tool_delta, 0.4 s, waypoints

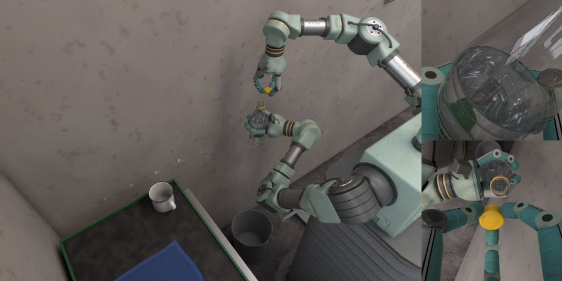R 175 740 895, -4 100 -5, -44 2 90, 26, tips 0 -19 146, 17 11 146, -20 12 146. L 116 914 913, -89 16 44, 10 -85 51, 15, tips 0 15 142, 18 -9 141, -11 -5 141. Camera 1041, -3 75 67, 100 4 0

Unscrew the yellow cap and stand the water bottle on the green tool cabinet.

R512488506524522507485t499512494i485492492m519489490 L590489544506510498485t501497498i485513493m507490499
